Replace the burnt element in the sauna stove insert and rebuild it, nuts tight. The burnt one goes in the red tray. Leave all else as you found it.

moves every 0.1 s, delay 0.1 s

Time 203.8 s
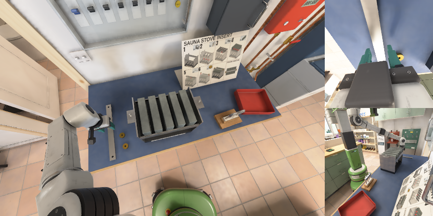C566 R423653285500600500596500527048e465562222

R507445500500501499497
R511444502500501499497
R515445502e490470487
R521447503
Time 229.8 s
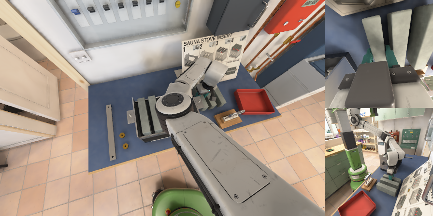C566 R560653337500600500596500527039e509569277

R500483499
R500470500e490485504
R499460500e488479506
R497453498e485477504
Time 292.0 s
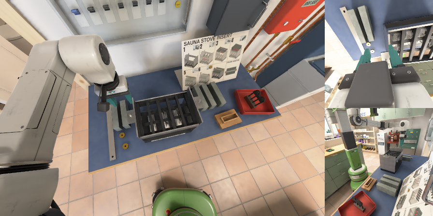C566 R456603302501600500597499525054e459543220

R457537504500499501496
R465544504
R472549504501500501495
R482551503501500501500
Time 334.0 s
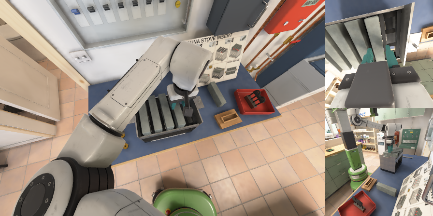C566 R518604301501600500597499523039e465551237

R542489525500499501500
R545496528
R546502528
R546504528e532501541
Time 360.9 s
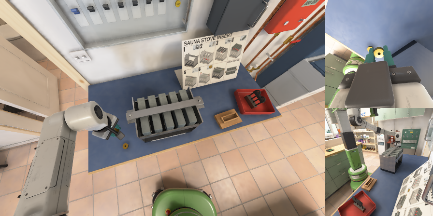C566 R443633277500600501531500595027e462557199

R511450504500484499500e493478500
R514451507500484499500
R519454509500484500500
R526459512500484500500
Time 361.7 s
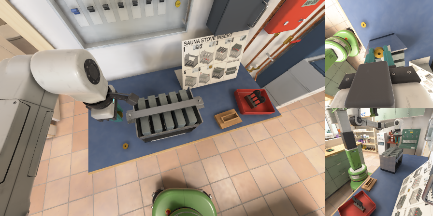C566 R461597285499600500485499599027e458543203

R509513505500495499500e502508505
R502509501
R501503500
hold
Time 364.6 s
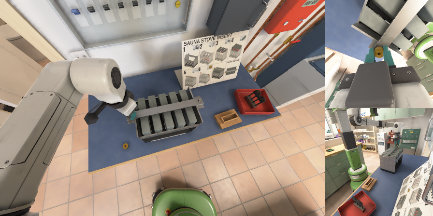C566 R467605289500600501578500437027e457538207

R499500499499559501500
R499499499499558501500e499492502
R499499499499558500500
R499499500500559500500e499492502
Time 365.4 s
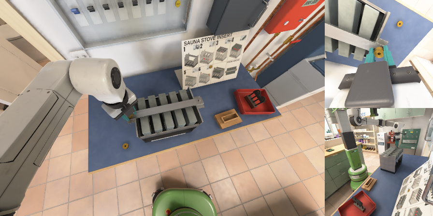C566 R467605288500600500426501432027e456533207

R499499500500526501500
R500499501500516500500
hold
R500499501500502500500
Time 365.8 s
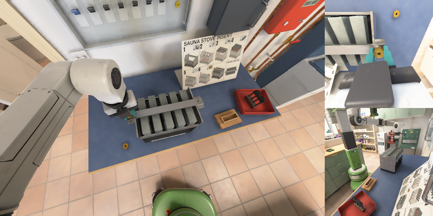C566 R467605288500600500408500462028e456532208

hold
hold
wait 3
R500500499500484500500
R500500499500467501500e500501500
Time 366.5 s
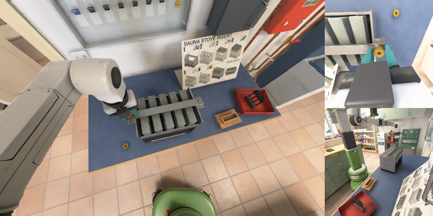C566 R467605288500600500408500460037e456532208

R500500500500454501500
R500499501500446500500e500502500
R500499500500442500500
R500499500500441500500e500502498
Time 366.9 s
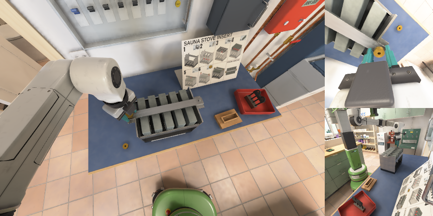C566 R467605288500600500457500410037e456533208

R501500500501440500500
R500500500500440500500
R500500500500441500500e501507501
R500500500500441501500
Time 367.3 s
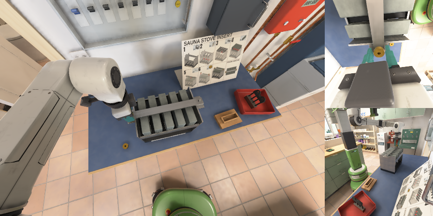C566 R467605288501600500543500410037e456535207

R500499499500441501500e501506500
R501500500500441500500e501506500
R500500500500441500500
R500500500500441500500e501507499
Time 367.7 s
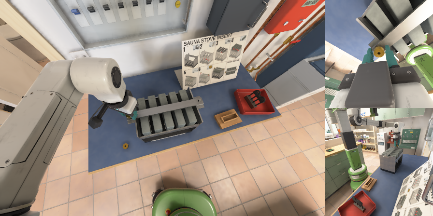C566 R467605288500600500597500476037e457538207

R500499500501441500500
R500499500500441501500e501507499
R500500499500440501500
R501500500500440500500e502509500
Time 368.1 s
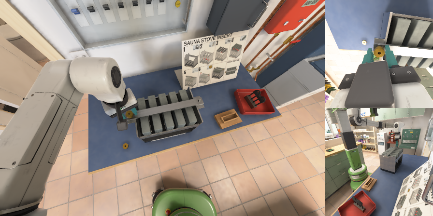C566 R467605288500600500580500560037e457541207

R501500500501441500500
R500499500501441500500e502509499
R500500499500441500500
R500500500500441500500e503511501
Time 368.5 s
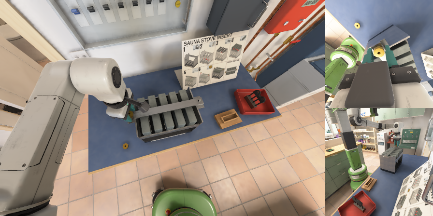C566 R467605288500600500504500600037e458546206

R500500501500441500500
R500500500500443500500e503511500
R500500499500451501500
R500499500500461501484
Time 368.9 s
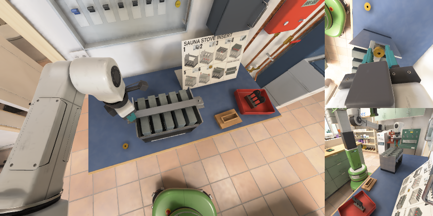C566 R467605288500600500428501569037e460551207

R500499500501473500500
R500500500501484500500e501502499
R500499500500493500500
hold
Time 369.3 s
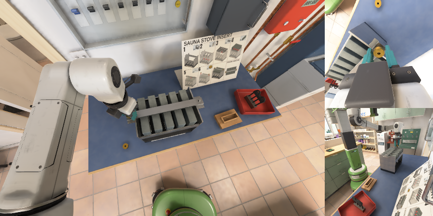C566 R467605288500600500408500540035e461554206

hold
R500500500
hold
R500500500500500501492
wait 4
R500500500500516500500
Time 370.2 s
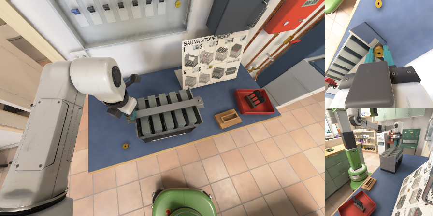C566 R467605288500600500408500539027e461553207

R500500500500533500500
R500500500500546500500e496488499
R500500500500554500500
R500500500500558500500e496486499
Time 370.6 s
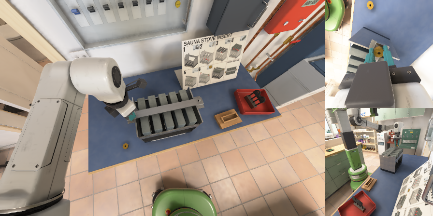C566 R467605288500600500432500573027e460551207

R500500500499559500500
R500500500499559500500
R500500500499559500500e497488500
R500500500499559500500
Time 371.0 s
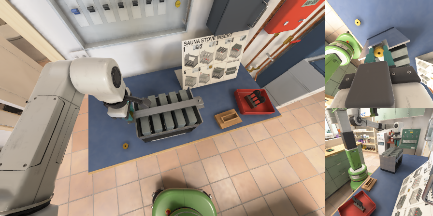C566 R467605288500600500512500599027e458546206

R500500500499559500500
R500500500499560500500e498489502
R500500500499559500500
R500500500499559501500
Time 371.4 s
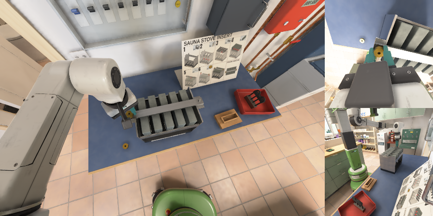C566 R467605288500600501585499553027e457542206

R500500500499559501500e498490502
R500500500499559500500
R500500500499559501500
R500500500499559501500e499492502
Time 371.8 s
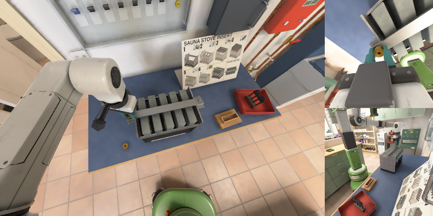C566 R467605288500600500595500469027e457538207

R500500500499559500500
R500500500500559500500e499491501
R500500500500559500500
R500500500499559500500
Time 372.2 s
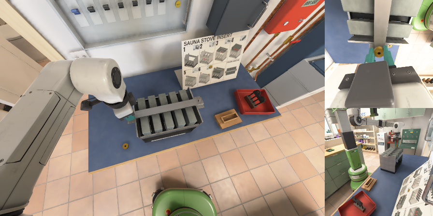C566 R467605288500600500537500407027e456535207

R500500500499559500500e499493501
R500500500499560500500
R500500500499558500500
R500500500499549500500e500496503
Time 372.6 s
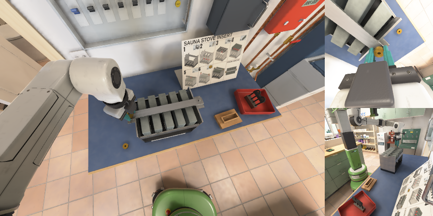C566 R467605288500600500451500413027e456532208

R500500500499539500510
R500500500499527500500
R500500500499516500500
R500500500500507501500
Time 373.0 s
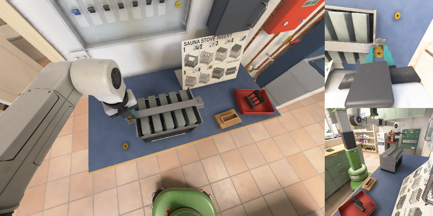C566 R467606288500600500411500455027e456532208

hold
R500500499500500500500
hold
hold
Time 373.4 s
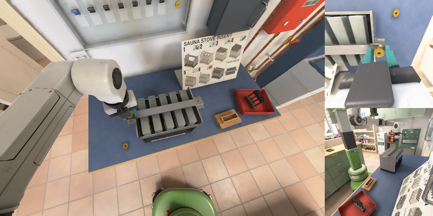C566 R467606288500600500408500461037e456532208

hold
R500499500500484500500e500499502
R500499500500467500500
R500500500500454500500e500502500
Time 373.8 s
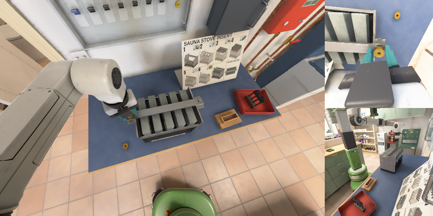C566 R467605288500600500415500447037e456532208

R500500500500445500500
R500500500500441500500e500502499
R500500500500441501500
R500499499500441501500
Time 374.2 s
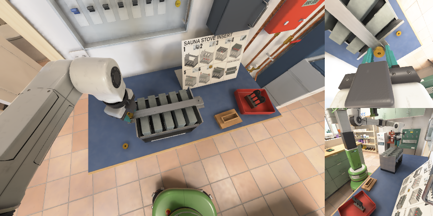C566 R467605288500600500480500402037e456533208

R501499500501441500500
R500500500501441500500e501506500
R500500500500441500500
R500499500500441500500e501505501
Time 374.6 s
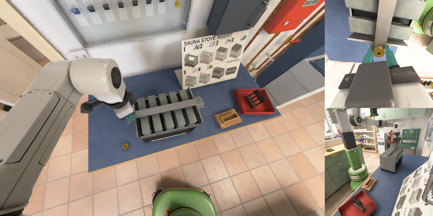C566 R467605288500600500563500422037e456536207

R500500500500441500500
R500500500500441501500e501507500
R500500499500441501500e501506500
R501499500501441500500
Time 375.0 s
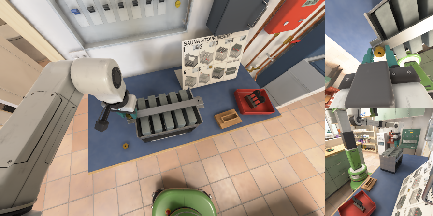C566 R467605288499600500600501499037e457539207

R501500500501440500500e501507498
R500500500500440500500
R500499500500441500500
R500500500500441500500e502509499
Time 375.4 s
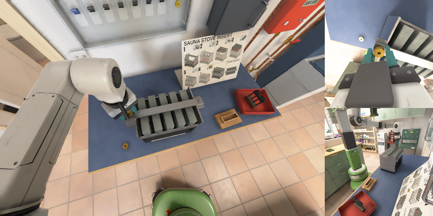C566 R467605288500600500564500577037e457542207

R500500499500441500500
R500500500501441501500
R501500500501441501500e502510498
R500499500500441500500
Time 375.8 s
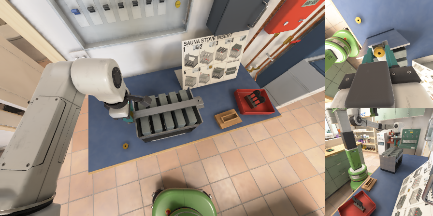C566 R467605288500600500481500598037e459547206

R500499500500443500500
R500500500501451500500e503510500
R500500500501461500484
R500499500500473500500
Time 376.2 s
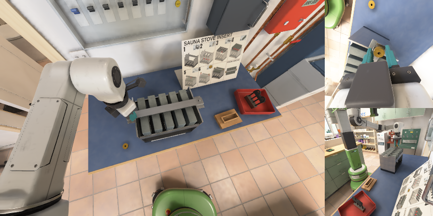C566 R467605288500600500417500556037e460551207

R501500500500484500500
R500500500500493501500
hold
R500500500500500500500
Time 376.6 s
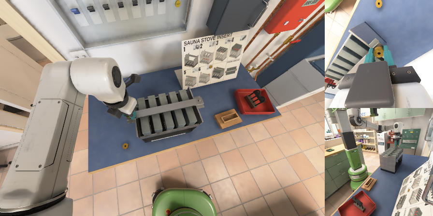C566 R467605288500600500407500538028e460553207

hold
R500500500500500500492
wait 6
R500500500500516500500
R500500500500533500500e497490500
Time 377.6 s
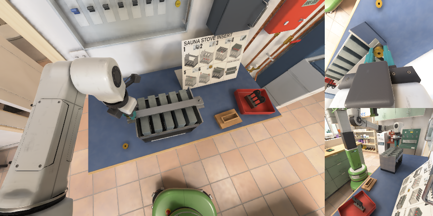C566 R467605288500600500408500540027e460553207

R500500500500547500500
R500500500499555500500e496486500
R500500500499558500500
R500500500499559500500e497488501
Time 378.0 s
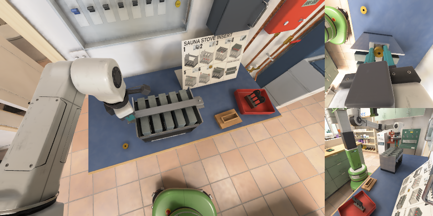C566 R467605288500600500458500591027e459549206

R500500500499559500500
R500500500499559500500e497487502
R500500500499559500500
R500500500499559500500
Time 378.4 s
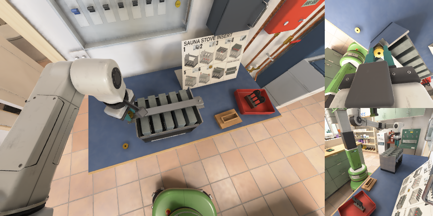C566 R467605288500600501543499590027e458544206

R500500500499560500500e498489503
R500500500499560501500
R500500500499559501500
R500500500499559501500e498489502
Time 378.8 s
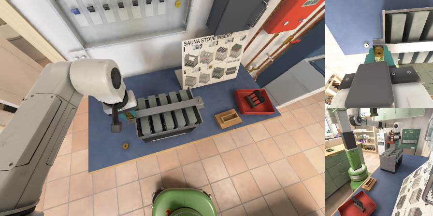C566 R467605288500600501597499523027e457540206

R500500500499559501500
R500500500499559501500
R500500500499560501500e499491503
R500500500499560501500
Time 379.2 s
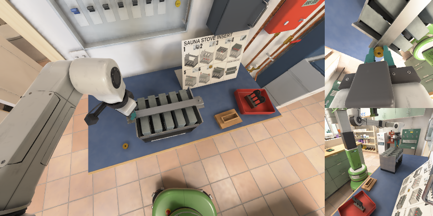C566 R467605288500600500580500440027e457537207

R500500500499559501500
R500500500500559500500e499493500
R500500500500559500500
R500500500499559500500
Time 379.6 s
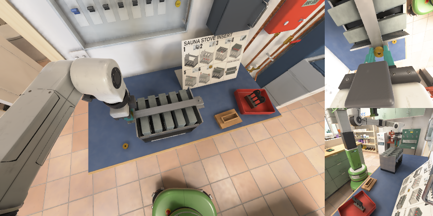C566 R467605288500600500504500400027e456534208

R500500500499559500500e500496503
R500500500499558500500
R500500500499550500500e500495503
R500500500499539500510
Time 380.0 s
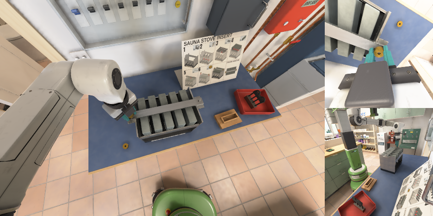C566 R467606288500600500427500431027e456533208

R500500500499526500500
R500500500499516500500
R500500500499508500500
hold
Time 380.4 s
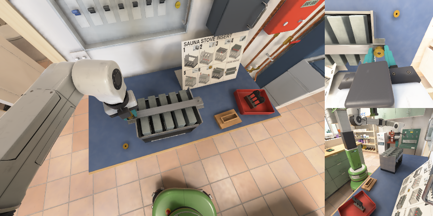C566 R467606288500600500408500461036e456532208

hold
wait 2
R500500500500484500500e500499501
R500500500501467500500
R500500500501454501500e500503499
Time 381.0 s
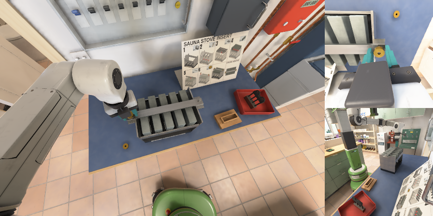C566 R467606288500600500412500453037e456532209

R500500499500445501500
R501499500500441500500e500503499
R501499500501441500500
R500500500500441500500e500503498
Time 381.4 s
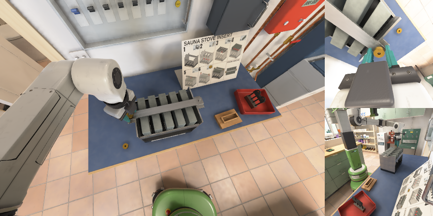C566 R467606288500600500469500405037e456533208

R500500500500441500500
R500500500500441500500
R500500500500441500500e501506500
R500500500500441501500
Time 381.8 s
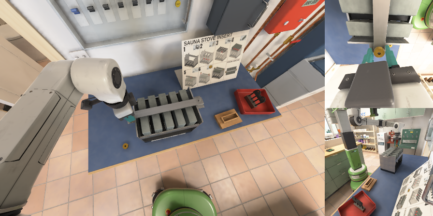C566 R467605288500600500554500416037e456535208

R501499500500441501500e501506500
R501500500501440500500e501507500
R499500500501440500500
R500500499500441500500e501507499
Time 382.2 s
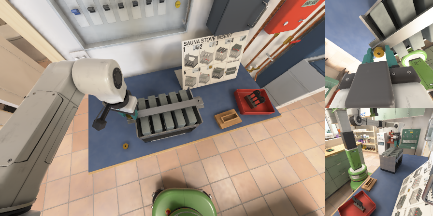C566 R467606288500600500599500488037e457538207

R501499499500441500500
R500499500500441500500e501506499
R500500500500441500500
R500500500500441500500
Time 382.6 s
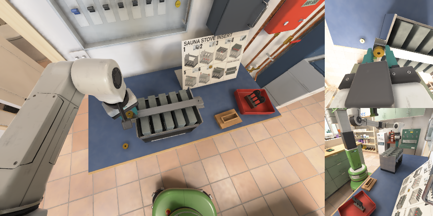C566 R467606288500600500572500569037e457541207

R500500500500441501500e502510499
R500500500500441501500
R501499500501441500500e502509498
R500500500501441500500
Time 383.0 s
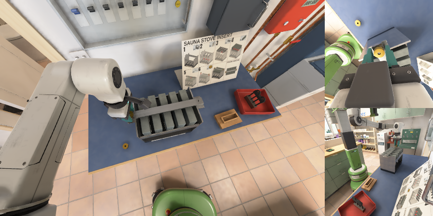C566 R467606288500600500492500600037e458546207

R500500500500442501500
R501500500500451500500e503510501
R500499500500461500484
R499499499500473500500
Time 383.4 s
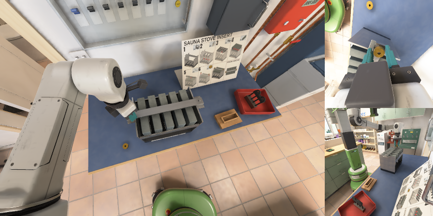C566 R467606288500600500422500562037e460551207

R500500500500484501500
R500500500500493501500
hold
hold
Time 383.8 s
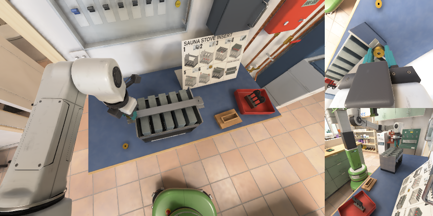C566 R467606288500600500408500538029e460552207

hold
hold
R500500500501500500492
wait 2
R500500500500516500500e498494499
R500500500500533500500
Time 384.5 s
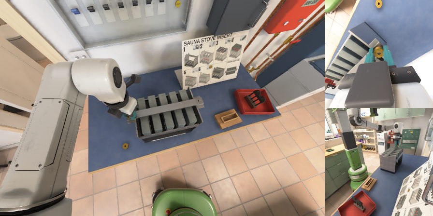C566 R467606288500600500409500541027e460553207

R500500500500547500500
R500500500499555500500e496486500
R500500500499558500500
R500500500499559500500
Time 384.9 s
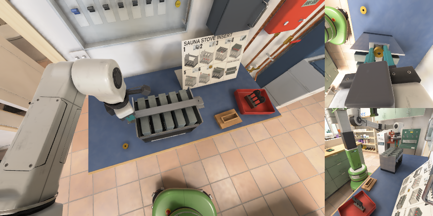C566 R467606288499600500458499591027e459548206

R500500500499559500500e497487502
R500500500499559500500
R500500500499559500500
R500500500498559500500e498490503
